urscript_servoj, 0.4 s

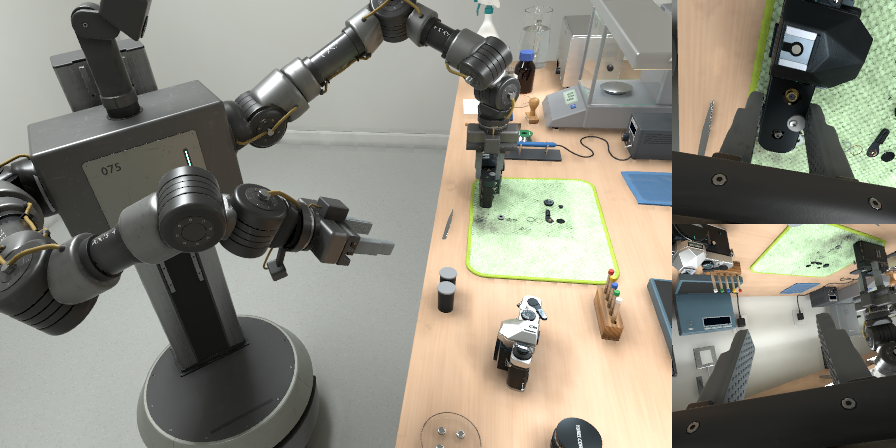R joints 92 -6 -64 68 -57 6 77, 549 247 249, 3 86 -51, -100 3 -1, 52. L joints -8 119 -23 87 -59 31 48, 324 717 84, 0 0 -100, 69 73 0, 34. Torso joints 553. Camera 1049 -57 704, -73 35 -59, 50 86 -10
servoj([1.6056, -0.1122, -1.1191, 1.1860, -0.9960, 0.1053, 1.3433]) # right
rq_move(134) # right
servoj([-0.1435, 2.0774, -0.4039, 1.5152, -1.0321, 0.5337, 0.8399]) # left
rq_move(176) # left
set_torso([0.553])

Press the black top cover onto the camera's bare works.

servoj([1.6076, -0.1169, -1.1215, 1.1759, -0.9955, 0.1088, 1.3403]) # right
servoj([-0.1584, 2.0598, -0.3993, 1.5134, -1.0218, 0.5176, 0.8433]) # left
rq_move(255) # left
